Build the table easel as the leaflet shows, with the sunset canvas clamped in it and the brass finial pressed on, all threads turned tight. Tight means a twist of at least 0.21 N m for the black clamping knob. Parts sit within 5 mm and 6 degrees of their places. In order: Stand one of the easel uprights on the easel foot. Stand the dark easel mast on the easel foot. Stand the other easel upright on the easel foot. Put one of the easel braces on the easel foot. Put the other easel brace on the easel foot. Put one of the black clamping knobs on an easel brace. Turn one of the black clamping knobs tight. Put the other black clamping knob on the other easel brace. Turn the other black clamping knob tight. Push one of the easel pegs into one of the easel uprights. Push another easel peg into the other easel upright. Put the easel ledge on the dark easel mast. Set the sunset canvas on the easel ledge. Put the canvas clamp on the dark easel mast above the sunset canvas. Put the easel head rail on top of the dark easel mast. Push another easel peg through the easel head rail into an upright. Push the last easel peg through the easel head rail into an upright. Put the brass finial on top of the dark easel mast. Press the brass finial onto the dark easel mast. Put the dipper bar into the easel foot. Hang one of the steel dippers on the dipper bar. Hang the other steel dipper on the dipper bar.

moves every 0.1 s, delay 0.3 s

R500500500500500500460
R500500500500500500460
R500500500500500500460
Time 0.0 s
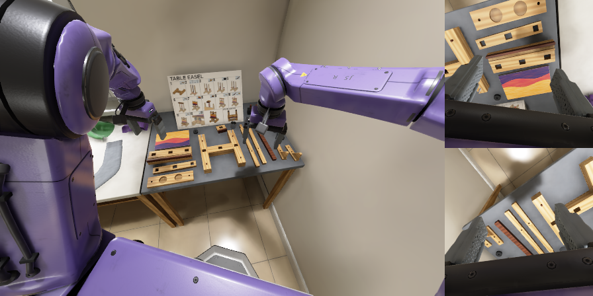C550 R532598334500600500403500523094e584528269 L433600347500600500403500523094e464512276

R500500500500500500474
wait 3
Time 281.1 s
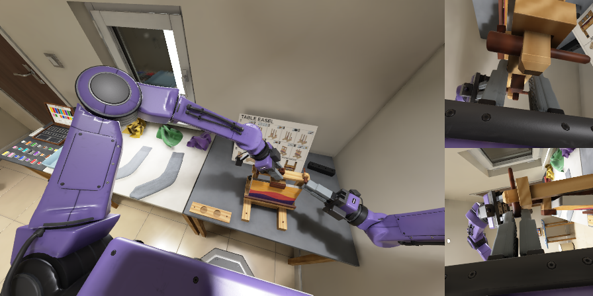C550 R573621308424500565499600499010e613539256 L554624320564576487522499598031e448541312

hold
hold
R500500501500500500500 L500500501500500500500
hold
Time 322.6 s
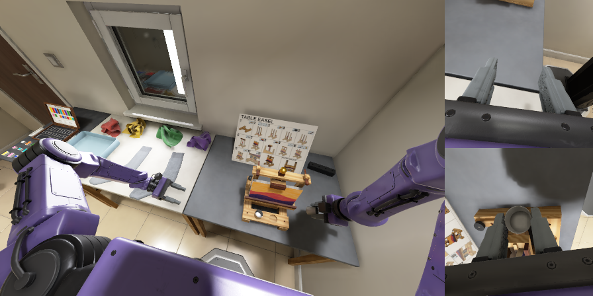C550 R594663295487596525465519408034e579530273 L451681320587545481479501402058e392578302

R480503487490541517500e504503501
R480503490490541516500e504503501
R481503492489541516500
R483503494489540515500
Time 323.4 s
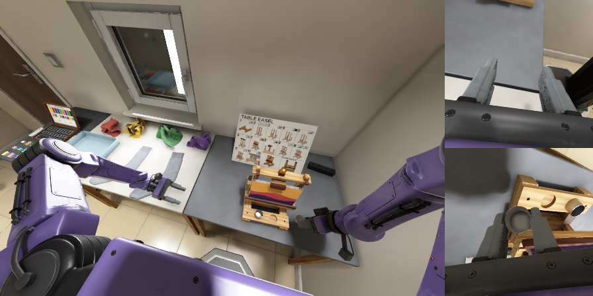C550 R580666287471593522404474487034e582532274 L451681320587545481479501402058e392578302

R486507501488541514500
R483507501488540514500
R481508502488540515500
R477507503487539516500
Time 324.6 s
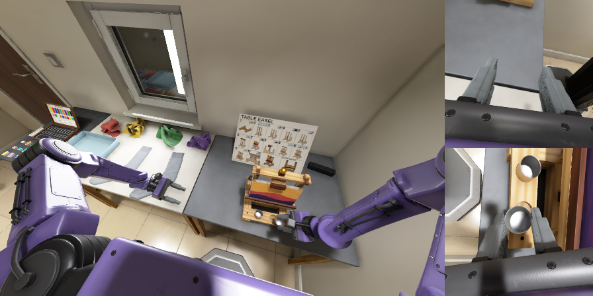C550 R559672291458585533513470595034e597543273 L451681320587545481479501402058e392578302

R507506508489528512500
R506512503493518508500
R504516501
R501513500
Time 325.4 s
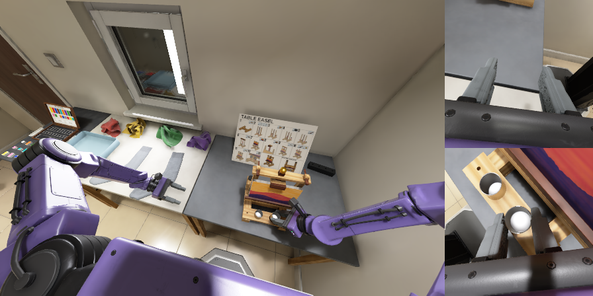C550 R558677296457581539567500574034e609553269 L451681320587545481479501402058e392578302

Re495499504
hold
hold
hold
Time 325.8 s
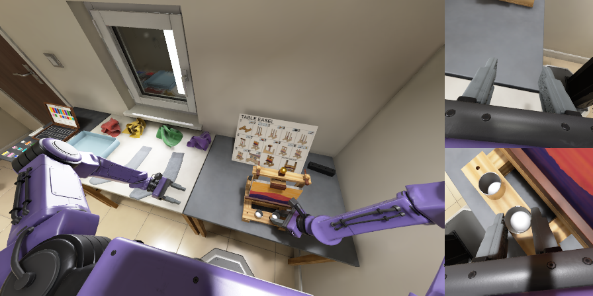C550 R558677296457582539567500574034e609553269 L451680320587545481479501402058e392578302

hold
hold
R500500500500501500500
R499502500
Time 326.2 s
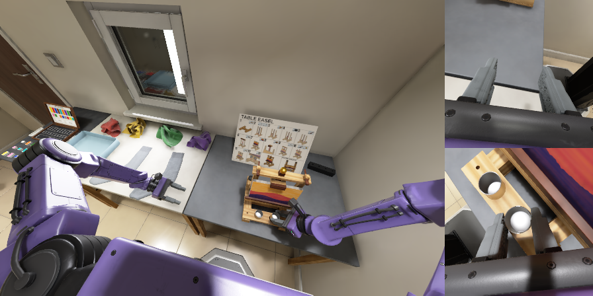C550 R558677296457582539567500574034e608553270 L451681320587545481479501402058e392578302

hold
R499502500
R500503500
R500505500
R500506500
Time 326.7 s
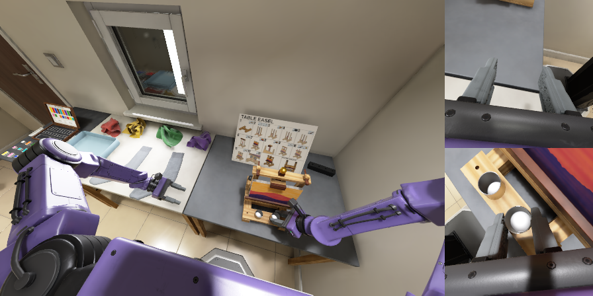C550 R558678296458582539568500574034e608554271 L451681320587545481479501402058e392578302

R500506500
R500506500
R500506500
R500505500
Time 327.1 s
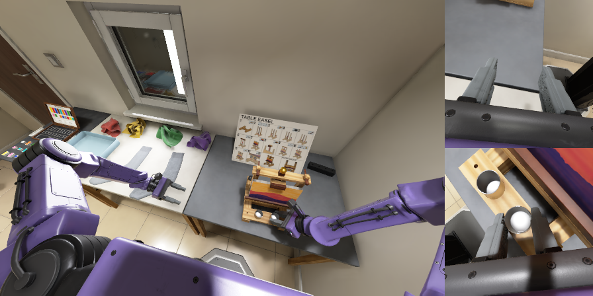C550 R558680296457582539568500574034e608556271 L451681320587545481479501402058e392578302

hold
R500500500
hold
hold
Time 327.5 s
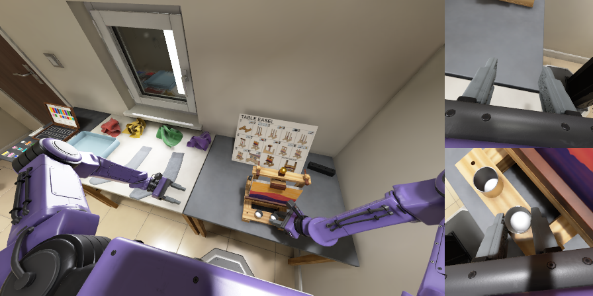C550 R558682296457581540568500574034e608557272 L451681320587545481479501402058e392578302

hold
hold
hold
R501500500500500500512
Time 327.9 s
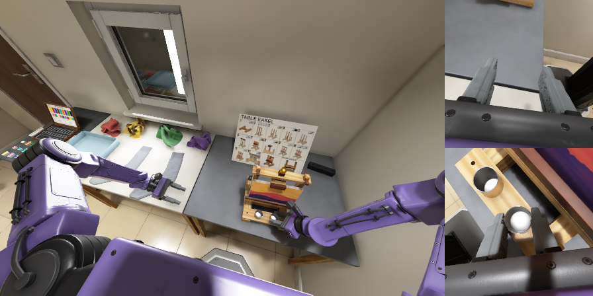C550 R558682296457582539568500574034e608557272 L451681320587545481479501402058e392578302

hold
hold
hold
R501497499
R507487494
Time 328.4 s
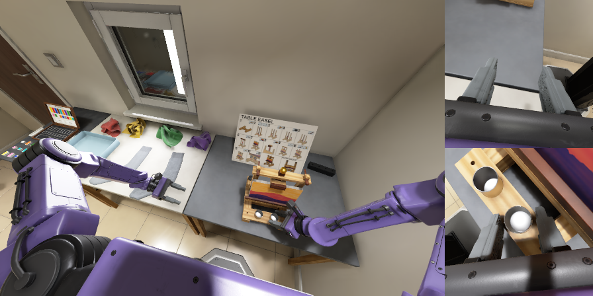C550 R558682296457582539568500574046e608557272 L451681320587545481479501402058e392578302

R514479487499501498500
R520480475498503495500
R524488463499504492500
R528498455504501492500e504495492
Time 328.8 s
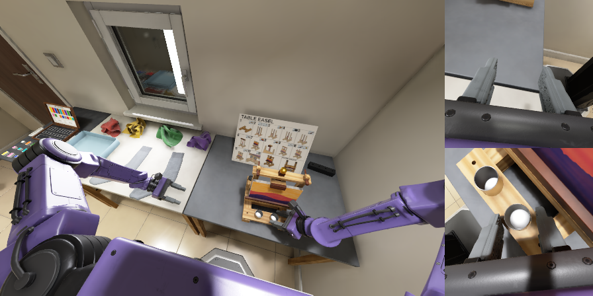C550 R561678294458582539568500573046e610553268 L451681320587545481479500402058e392578302

R532504451508496493500e518508484
R536503447505491494500e520503479
R536498447499489496500e514492477
R526493454496495501500
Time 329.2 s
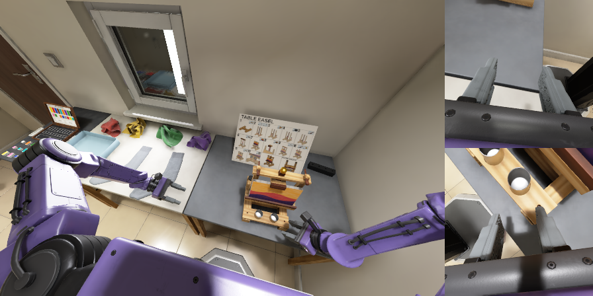C550 R571675279466584543568490572046e612549264 L451681320587545481479501402058e393578302

R514491464496502507500
R504491473496506510500
R500492479497506510500
R499495488
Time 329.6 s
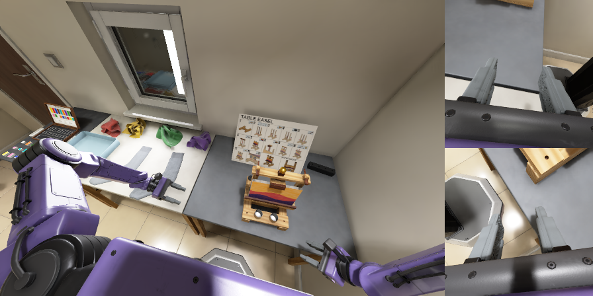C550 R581673262463584539563492577046e617546255 L451681320587545481479501402058e392578302

R499498495499501503500
hold
hold
hold
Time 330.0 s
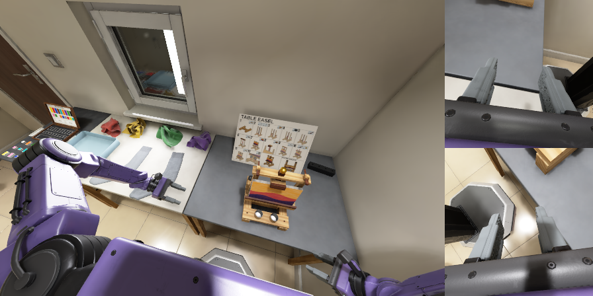C550 R581671256458582539568500573046e619545252 L451681320587545481479501402058e392578302

hold
hold
hold
hold
hold
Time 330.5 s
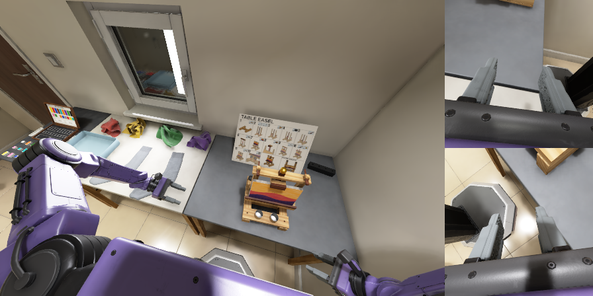C550 R581671256457582539568500574046e619545252 L451681320587545481479501402058e392578302

hold
hold
hold
hold
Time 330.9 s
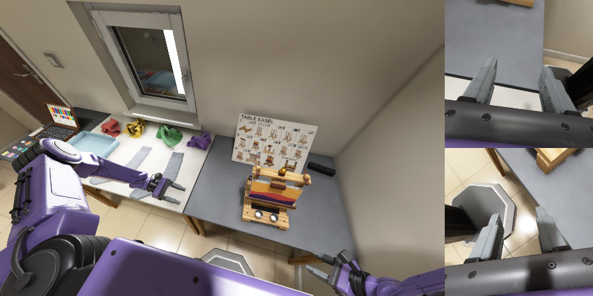C550 R581671256457582539568500574046e619545252 L451681320587545481479501402058e392578302

hold
hold
hold
hold
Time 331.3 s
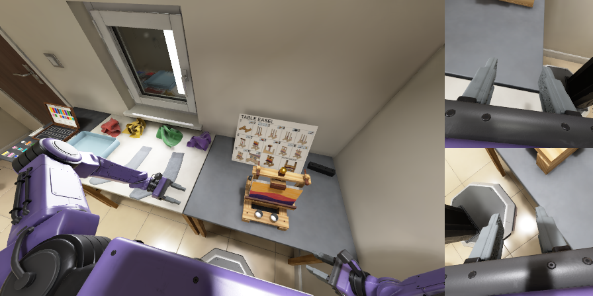C550 R581671256457582539568500574046e619545252 L451681320587545481479501402058e392578302

done
